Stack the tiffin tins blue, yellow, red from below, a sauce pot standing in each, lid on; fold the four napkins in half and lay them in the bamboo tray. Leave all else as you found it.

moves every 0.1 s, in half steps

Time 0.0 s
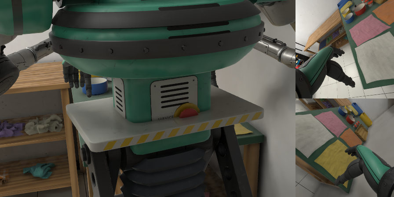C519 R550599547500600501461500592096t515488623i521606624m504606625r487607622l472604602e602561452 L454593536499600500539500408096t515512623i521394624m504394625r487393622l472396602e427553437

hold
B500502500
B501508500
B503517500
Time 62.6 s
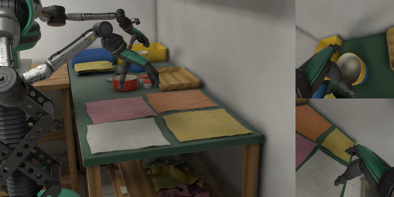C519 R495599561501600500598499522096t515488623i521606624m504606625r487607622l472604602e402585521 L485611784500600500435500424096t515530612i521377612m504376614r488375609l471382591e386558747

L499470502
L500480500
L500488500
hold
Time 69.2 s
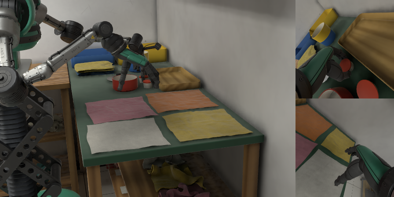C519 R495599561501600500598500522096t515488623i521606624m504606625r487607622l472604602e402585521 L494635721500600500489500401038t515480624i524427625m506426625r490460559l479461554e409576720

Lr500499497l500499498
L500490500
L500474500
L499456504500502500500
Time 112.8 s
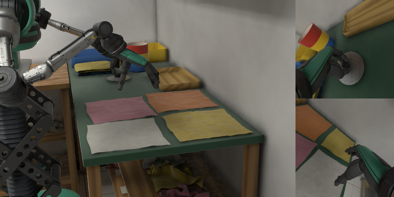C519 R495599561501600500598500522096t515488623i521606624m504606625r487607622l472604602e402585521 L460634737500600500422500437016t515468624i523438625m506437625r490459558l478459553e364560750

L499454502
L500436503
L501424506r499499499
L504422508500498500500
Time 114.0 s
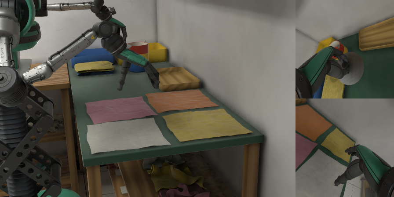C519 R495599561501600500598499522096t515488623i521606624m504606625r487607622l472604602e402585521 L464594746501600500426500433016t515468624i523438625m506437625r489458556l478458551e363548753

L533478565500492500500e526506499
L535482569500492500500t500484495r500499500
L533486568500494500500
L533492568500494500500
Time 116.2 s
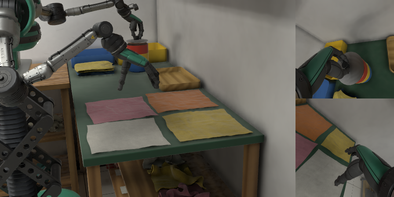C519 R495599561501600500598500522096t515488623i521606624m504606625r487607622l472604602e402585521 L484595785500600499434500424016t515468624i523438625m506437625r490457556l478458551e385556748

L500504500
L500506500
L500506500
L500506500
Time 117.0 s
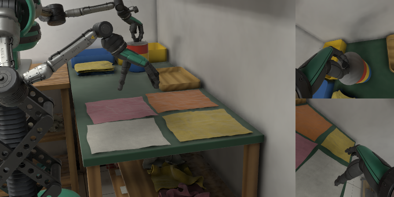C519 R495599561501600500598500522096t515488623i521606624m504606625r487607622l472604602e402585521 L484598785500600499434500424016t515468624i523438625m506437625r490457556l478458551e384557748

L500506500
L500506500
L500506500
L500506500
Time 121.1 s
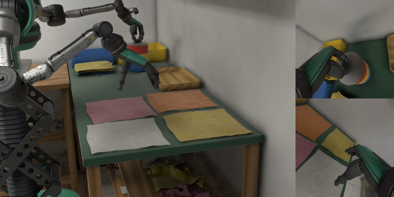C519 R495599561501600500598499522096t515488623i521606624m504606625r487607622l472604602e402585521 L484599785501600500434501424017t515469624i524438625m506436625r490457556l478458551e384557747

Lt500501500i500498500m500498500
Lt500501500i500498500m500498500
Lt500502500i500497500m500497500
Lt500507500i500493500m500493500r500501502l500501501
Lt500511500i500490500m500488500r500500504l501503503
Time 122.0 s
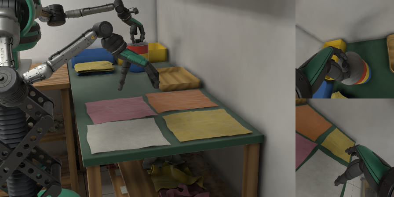C519 R495599561501600500598500522096t515488623i521606624m504606625r487607622l472604602e402585521 L484599785501600500434500424042t514481624i524425625m506424625r490460562l479461556e384558747

hold
Lr500500502l501500502
Lr500500501
Ll500500502
Ll500500502
hold
L498498499
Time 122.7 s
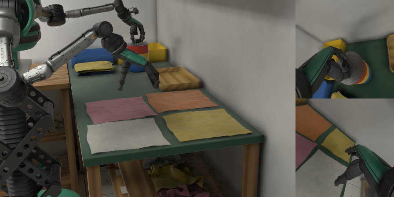C519 R495599561501600500598500522096t515488623i521606624m504606625r487607622l472604602e402585521 L484599785501600500434500424041t515481624i524425625m506425625r490460566l478461559e384558747

L497494498500500503500
L498478499
L501466498
L501462498
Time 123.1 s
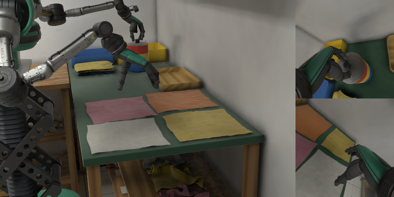C519 R495599561501600500598500522096t515488623i521606624m504606625r487607622l472604602e402585521 L484596785500600500435500424041t515481624i524425625m506425625r490460566l479461560e385556748

L500468500
L499476502
L500482500
hold
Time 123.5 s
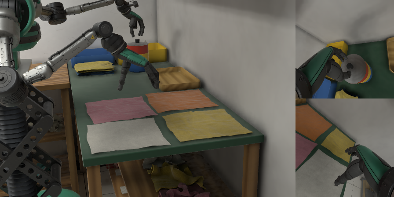C519 R495599561501600500598500522096t515488623i521606624m504606625r487607622l472604602e402585521 L484590785500600500434500424041t515481624i524425625m506425625r490460566l479461560e385555748

hold
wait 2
Rr500497501
Ri501500500m501500500r500476499l501488505
Ri502500500m502500500r501442481l505457504
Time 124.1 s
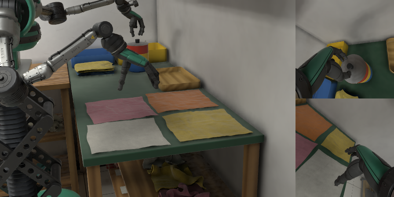C519 R495599561501600500598500522096t515488623i521606624m504606625r487600623l472602604e402585521 L484590785500600500434500424041t515481624i524425625m506425625r490460566l479461560e386555748

Ri502500500r502440455l507437481
Rr502462451l505450456
Rr501489467l503477458
Rr501499488l501498477
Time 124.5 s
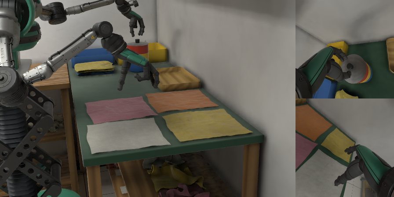C519 R495599561501600500598500522096t515488623i523606624m506606625r489540573l478537569e402585521 L484590785500600500434500424041t515481624i524425625m506425625r490460566l479461560e386555748

Rl500501491
R499500502t500503501i501493501m500496500r500500495l500501495 L499500494t500504500i500495500m500496500
R498502503t500509501i501488501m500491500 L496498478500502500500
R496506509t500511501i500486501m500488500 L493498458500506500500t500504500
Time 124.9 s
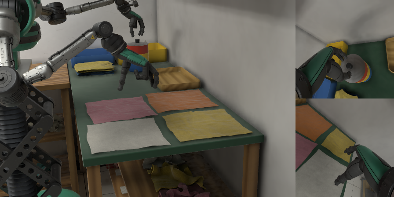C519 R495599562501600500598500522094t515491624i524598625m506602625r490540567l478539560e402585521 L484590783500600500434500425047t515484624i524422625m506422625r490460566l479461560e385555748

R494510513t500512500i500488500m500488500 L490496434500510500500
R491512516t500511500i500489500m500488500 L487498418500512500500
R491514516t500512500i500489500m500488500 L486498412500512500500
R492516519t500507500i500496500m501489500 L486498409498512499500
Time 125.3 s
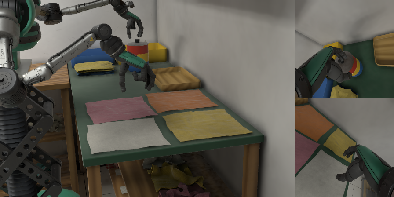C519 R493601565501600500598499522064t515506624i524583626m506587625r490540566l478539559e401586522 L481590768500600500429501430050t515485624i524421625m506421625r490460566l479461560e379556749

R492516519t500505500i500496500m501495500 L486498409497512500500
R492514519t500504500m500496500 L488500410499512502500e490496503
R492512519t500504500 L488504410500512500500
R491512520502498501500t500505500i500498500m500497500 L486508412498512499500
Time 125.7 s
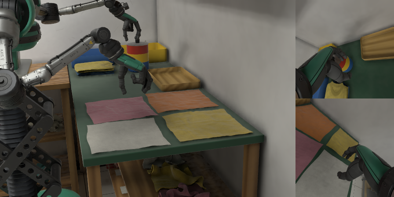C519 R492604568501600500598499522052t515512624i524580626m506580625r490540566l478539559e400587523 L479590749501600500423501436050t515485624i524421625m506421625r490460566l479461560e376555750

R488510524503496500500t499500500i500499500m500499500 L486516412497512500500
R488510524503494500500t500501500 L487520415497512500500
R488510524i500501500m500501500 L488522413498514499500
R489510526502496501500 L488522413497514498500
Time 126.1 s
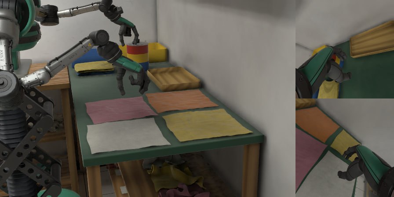C519 R489607573501600501597499525050t515514624i524579626m506579625r490540566l478539559e399589524 L476594731501600499417501444050t515485624i524421625m506421625r490460566l479461560e376558749

R489510526503494500500 L488524413497512498500
R490510525503494500500 L487524415498512499500
R487510525503496500500 L487524415498512499500
R487510525502496501500 L487522415498512499500
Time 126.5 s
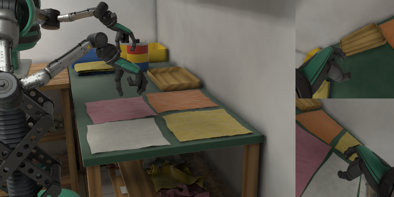C519 R487609579501600503596499529050t515514624i524579626m506579625r490540566l478539559e398590525 L474599713503600498413501451050t515485624i524421625m506421625r490460566l479461560e379563747

R488510524502494501500 L488522413497514500500e520522485
R490510525504494501500 L488522413497514500500
R489510526504496501500 L487522415498512499500
R487510525503496500500 L485524414497512498500
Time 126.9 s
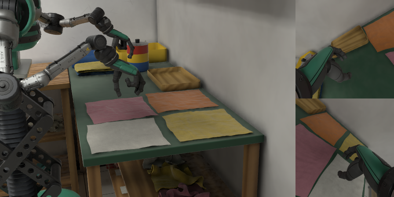C519 R485611584500600505595499532050t515514624i524579626m506579625r490540566l478539559e397591526 L471604695503600496409501459050t515485624i524421625m506421625r490460566l479461560e383568743

R487510525503496500500 L485524414497512498500
R488510524503494500500 L488522413498512499500
R490510525502494501500 L488522413498514499500
R490510525502496501500 L488522413498514499500e529528466
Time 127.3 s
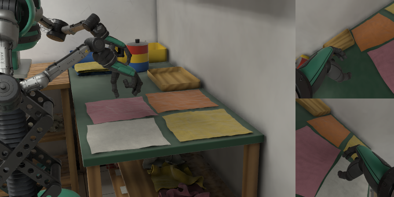C519 R482613589500600506593498536050t515514624i524579626m506579625r490540566l478539559e396592527 L468608676503600494405501468050t515485624i524421625m506421625r490460566l479461560e389576736

R489510526503496500500 L487524415498512499500e530526465
R487508525503494500500 L487522415498512499500
R487510525503494500500 L487524415497512498500
R488514524503496500500 L487526418497512498500
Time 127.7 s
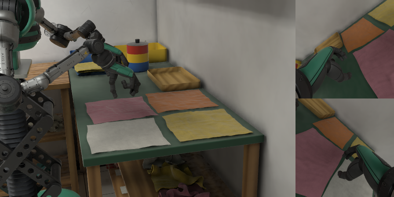C519 R480615595499600508592498539050t515514624i524579626m506579625r490540566l478539559e396593529 L466613659504600493403502476050t515485624i524421625m506421625r490460566l479461560e395582728

R491524520502496501500 L489536429498510499500
R493536517 L492544445498508499500
R496546509502498501500 L496552468
R497550505 L498552486
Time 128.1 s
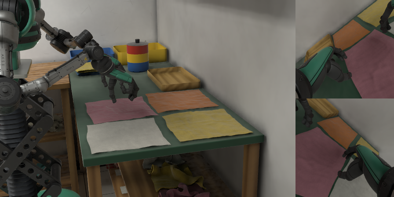C519 R478623598499600509591498541050t515514624i524579626m506579625r490540566l478539559e394595530 L464622647504600492402503482050t515486624i524421625m506421625r490460566l479461560e396587721

R499544502 L498544496500502500500e493506500
R500532500 L498532499
R498516499
L500504500
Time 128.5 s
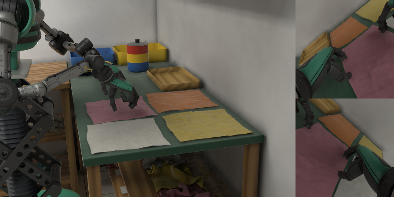C519 R478630598498600509591498541050t515514624i524579626m506579625r490540566l478539559e391596531 L464629646504600492402503483050t515486624i524421625m506421625r490460566l479461560e395588721

hold
hold
R502506501 L500506500
R502512501 L500512500
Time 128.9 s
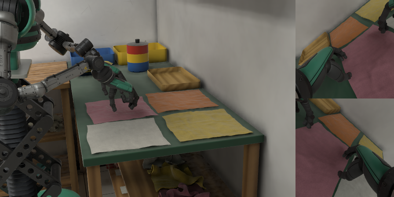C519 R478630598498600509591498541050t515514624i524579626m506579625r490540566l478539559e391596531 L464630646504600492402503483050t515486624i524421625m506421625r490460566l479461560e395588721

R500520500 L497522500
R500524500 L497526500
R500526500 L497526500
R500522500501502498500 L497522500
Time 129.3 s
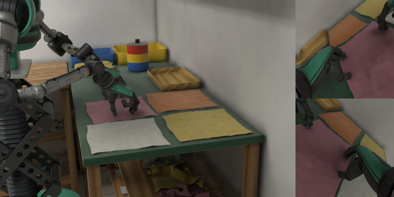C519 R478635598499600509591498541050t515514624i524579626m506579625r490540566l478539559e390596532 L463635646504600492402503483050t515486624i524421625m506421625r490460566l479461560e393589720

R500516500 L497516500
R500512500 L498512499
hold
L500502500
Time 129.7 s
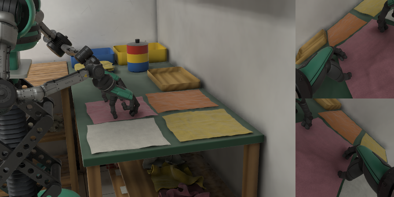C519 R478637598499600509592497540050t515514624i524579626m506580625r490540566l478539559e389597532 L463637646504600492402503483050t515486624i524421625m506421625r490460566l479461560e393590720

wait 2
R500502500 L500500500
L500504500
R500504500 L500506500
R500506500 L500508500
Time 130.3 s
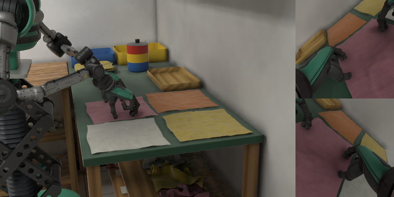C519 R478637598499600509592497540050t515514624i524579626m506579625r490540566l478539559e389597532 L463638646504600492402503483050t515486624i524421625m506421625r490460566l479461560e392590720

L501506498
L500508500
L500508500
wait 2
R500508500 L500506500t501500501
hold
R500506500
hold
Lt502501500
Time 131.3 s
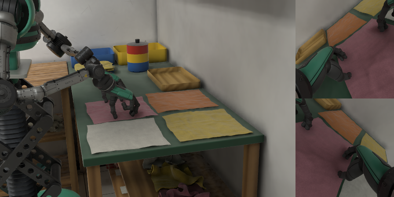C519 R478637598499600509592497540050t515514624i524579626m506579625r490540566l478539559e390597532 L463638646504600491401502483049t514485625i524421625m506421625r490460566l479461560e393590720

L500508500501498498500
hold
hold
Rt500501501 L500508500500500500500
R500506500499500502500 L500506500500500503500
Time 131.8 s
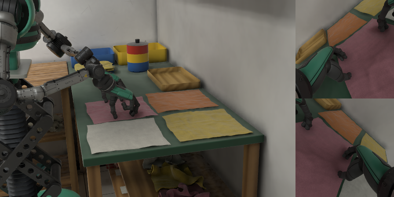C519 R478637598499600509592497540050t515514624i524579626m506579625r490540566l478539559e390597532 L463638646504600492402502482050t514486624i524421625m506421625r490460566l479461560e393590719

R500506500498498503500 L500506500499500504500t503501500
R500506500498498506500 L502506501499500504500t503501501
hold
L500506500
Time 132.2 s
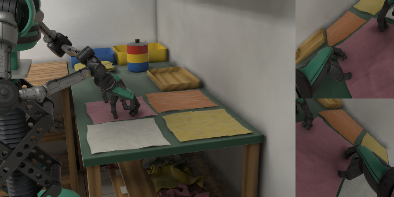C519 R478637599497600508591500541050t515515625i524579626m506579625r490540566l478539559e391597533 L463638646501600491402500483050t516486625i524421625m506421624r490460566l479461560e393590719

R498506499499500502500m500500501 Lm500499501
R500508500t500499499
Lm500499501
hold
Lt501500499m500498501
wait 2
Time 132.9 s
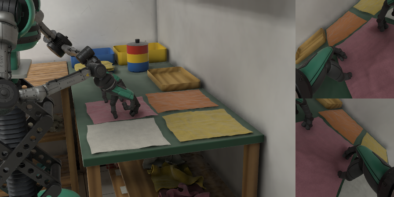C519 R479637599497600508591499541050t515514624i524579626m506579625r490540566l478539559e391597533 L463638646502600492402500483050t516486624i524421625m506422625r490460566l479461560e393590719

Lt499500500m500498502
R498508499500500500500 L497508500500500500500
R497508498501500498500 Lm501497502
Rm501501502
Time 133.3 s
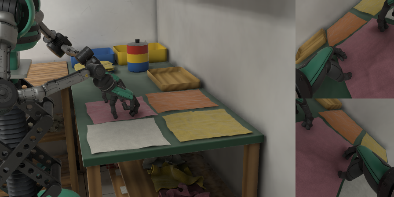C519 R478637599499600509591498541050t515514624i524579626m506579625r490540566l478539559e390597532 L463638646503600492402502482049t516486624i524421625m506421625r490460566l479461560e393590719

R498508499t500504500i500498500m500499500 Lt499497500i500501500m500501500
Rt500511499i499494499m500494499r500501498l501500498 L500508500t500490499i499505500m500505499r500500498l500500498
R500510500t501519497i499490499m500491498r500500497 Lt500484497i499508499m500508498r500500497l501500497
Rt501519497i499491499m500490498l501501497 Lt501482497i499508499m500509498
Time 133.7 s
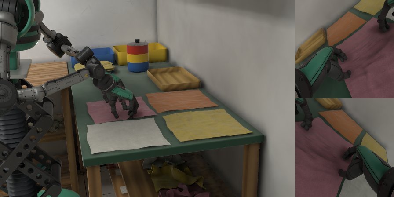C519 R478638598498600509591498541034t515524623i523572625m506574624r490540564l479539558e390597532 L463639646502600492402501482034t516476623i523427625m506427624r490460564l479461557e393590719

Rt502520496i500491499m500490498r500500497 Lt501481496i499509499m500510498r500500497l501499497
R500506500t500508499m500493500r500500497l501501498 L500506500t500492499i500505500m500507500r500500497
Rt500500501i500497500r500500497l500500498 L497506500t499514503i501495501m500495502r500500502l500500502
Rt499495502r500500497l500500498 Li501492501m500490503r500499504l500501503
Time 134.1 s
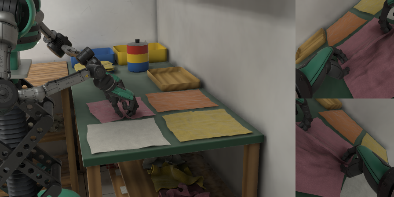C519 R479638599498600509591498541016t516535622i523566624m507567623r490540561l479540555e390597532 L463639646503600491402501483024t516470622i523429625m506431623r490460563l479461557e393590719

R500500500500500500500m500498501l500500498 L500500500500500500500i501491501m500489503
Rt500498501i500499500r500501497l500501498 Lt499512502i500497501m500491503r500500502l500500502
Rm500498500 Lt499509501i500501500m500492502
Rt500501500i500498500m500498500l500501499 Lt499507501
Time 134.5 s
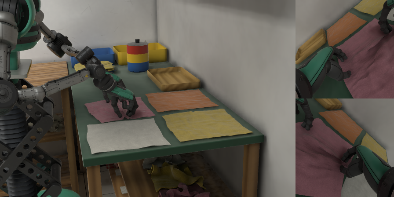C519 R479638599499600509591498541018t516532623i523565624m507566624r490541558l478541552e390597532 L464638646503600491402501482041t515481624i524424626m506424625r490460566l479461559e393590719

Rt500502500r500501499l500501499 Lt499506500
Li500501500m500496501
R500504500t500499500i501500500r500500501l501500501 Lt500503500
R500506500t499495501i501502501m500501501r500499506l500499503 L500506500t500499500m500499500
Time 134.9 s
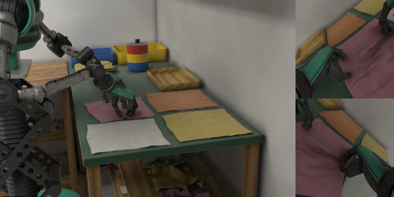C519 R479638599499600509591498541016t516533623i523564624m507565624r490541558l478541552e390597533 L464638646503600491402502482045t515484624i524425625m506424625r490460566l479461559e393590719

Rt499493502i501503501m500502502l500499505 L500508500t501490499i500503499m500503499r500500499l500500499
R500508500t499493502i500503501l500499503 Lt502482497i499507499m500508498r500500497l500500497
Rt499492502m500503502r500500502l500499502 Lt503471493i499512497m500513496l501500497
Rt499492501m500504501r500500502l500500502 Lt504465488i498516496m499516495r500500497
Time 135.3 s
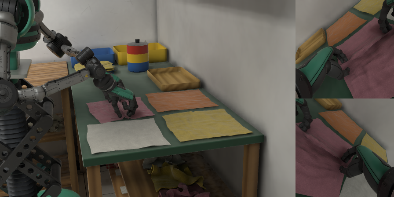C519 R479637599499600509591497541020t516531624i524567626m506564624r490540563l478540556e390597533 L463639646503600491402501482014t516463620i523435623m506434622r490460563l479461557e393590719

R498508499t499491502m500505502r500500502 L502506501t502476492i499513497m499512497r500500497l501499498
Rt499490502r500500502 Lt498519506i501492503m500493504r500500502l500500502
Rm500505502l501500501 L500504500t497528508i502488503m501488505r500499503l500500502
R500500500500500500500t499491501m500505502l501499502 L500500500t498529507i502486503m501487505
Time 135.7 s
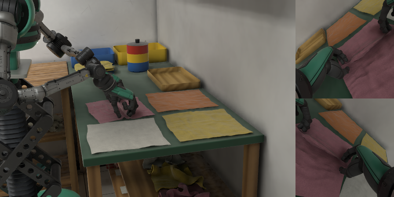C519 R479637599499600509591497541024t515528624i524567626m506567625r490540566l478540558e390597533 L464639646503600491402502482021t516469623i523431625m506434623r490459564l479461558e393591719

Rt498491501l501499501 Lt499516503i502489502m501488504r500500502l500500502
Rm500504501 Lt499511502i500498501m501491503
Rt499497500 Li500503500m501492503
Rt499498500
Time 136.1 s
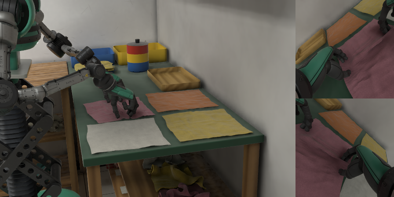C519 R479637599499600509591497541032t514521625i524567626m506569626r490540566l479539559e390597533 L464638646503600491402502482034t515478625i524428626m507429625r490460566l479461559e393590719

Rt500499500m500501501 Lm500493502
Rt500505500i500495500m500496500 Lt500497500i499506499m500502501
R503504500t501507500i500494500m500494500 Lt500494500i499507500m500505500
R500506500t501508499m500493499 Lm500506500
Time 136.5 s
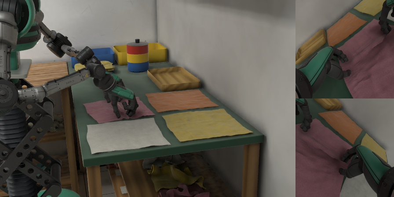C519 R479637599499600509591497541025t515525625i524562626m506566626r490540566l479539559e390597533 L464638646503600491402502482029t515476625i523434626m507430626r490460566l479461559e393590719

R500508500t500508499i500494499m500494499 Lt500493499i500505500m500507499
Ri500494500m500494500 Lt500493499i500506499m500506499
Rt500502500i500495500m500495500 L502508501t500493500i500506500m500506500
Ri500495500m500495500 Lt500499500i500505500
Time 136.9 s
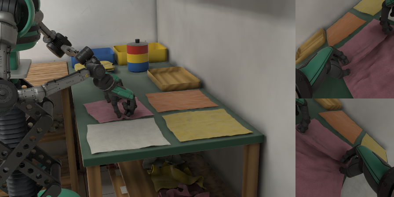C519 R479637599499600509591497541015t515528625i524556626m506560626r490540566l479539559e390597533 L463638645503600491402501483019t514473625i523441626m507438625r490460566l479461559e393590719

Ri500494500m500494500 Li500505500m500505500
Rm500494500 Li500506500m500506500
Ri500494499m500499499 Li500506500
Rt500506499i500497499m500498499 Li500506500m499505500
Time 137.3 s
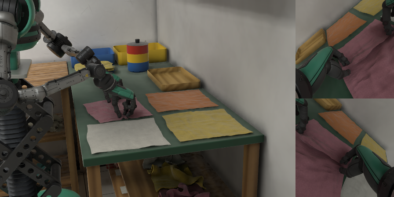C519 R479637599499600509591497541011t515527625i524550625m507557625r490540566l479539559e390597533 L464638646503600491402501483015t515475625i524447626m507444625r490460566l479461559e393590719

Rt502522494i498492497m499491496r500500498l500500499 L499506502i500506499m499505500
Rt504534486i496487493m499484492r500500497l500500497 Li500506498m500505500
Rt505537482i495484492m498482490 Li500504499m500505500
Rm498484491r500500497 L499508502m500505500
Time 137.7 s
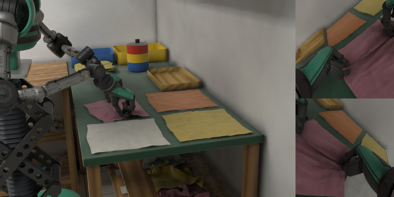C519 R479638599499600509591497541000t515539622i524547624m508550622r490540563l479540556e390597533 L464638646503600491402501483008t515474625i524453624m506449625r490460566l479461559e393590719

Rm497487493r500500497l501501498 Lt500494499
R500506500t505531484i494483492m498486493l501501498 L499508502t502478494i497506498m499507496r500500498l500500499
Rt506531484r500500497l501501498 Lt504465487i495513494m499512492r500500497l500500497
R501508498i494482491m499485493l500500498 Lt505462482i494516492m498515490l501500497
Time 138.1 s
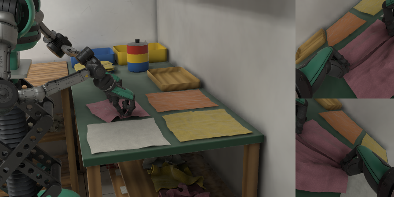C519 R479638599499600509591497541000t514541622i523545624m505549623r490540560l479541554e390597533 L464638646503600491402501483000t515465623i523454624m505455623r491460564l479461558e393591719

Rt506531483m499485492r500501497l500500498 Li494517491r500500497
Rl500500498 L499508502t504464482m499513492r500500497l501499498
Rt505532483m498484491l500501498 Lt504464482m498513492l500500498
Rr499501499 Lt504463482m498514492r499500497l500500498
Lt504463481l500500498
